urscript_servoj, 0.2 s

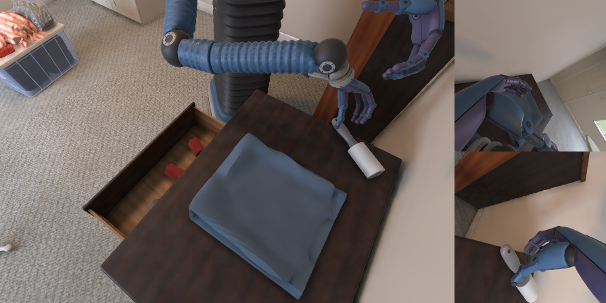R joints 74 16 -65 83 -108 62 128, 850 136 423, 50 5 -87, -19 98 -5, 57, tips 15 5 144, 23 77 142, 6 77 142, -10 78 137. L joints 133 35 -133 96 -12 2 -122, 877 49 735, 16 -98 -12, -89 -20 41, 116, tips 15 27 139, 23 -111 142, 6 -111 142, -11 -112 137. Torso joints 310. Camera 1244 -323 1007, -51 10 -85, 18 98 1
servoj([1.2881, 0.2768, -1.1304, 1.4570, -1.8861, 1.0825, 2.2262]) # right
rq_move(130) # right
set_thumb([0.015, 0.005, 0.144]) # right
set_index([0.023, 0.077, 0.142]) # right
set_middle([0.006, 0.077, 0.142]) # right
set_ring([-0.010, 0.078, 0.137]) # right
servoj([2.3296, 0.6149, -2.3297, 1.6711, -0.2112, 0.0349, -2.1344]) # left
rq_move(0) # left
set_thumb([0.015, 0.027, 0.139]) # left
set_index([0.023, -0.111, 0.142]) # left
set_middle([0.006, -0.111, 0.142]) # left
set_ring([-0.011, -0.112, 0.137]) # left
set_torso([0.310])

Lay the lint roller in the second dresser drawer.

servoj([1.2720, 0.2610, -1.1375, 1.4107, -1.8950, 1.0569, 2.1994]) # right
rq_move(148) # right
set_thumb([0.015, 0.008, 0.144]) # right
set_index([0.023, 0.072, 0.142]) # right
set_middle([0.006, 0.072, 0.142]) # right
set_ring([-0.010, 0.073, 0.137]) # right
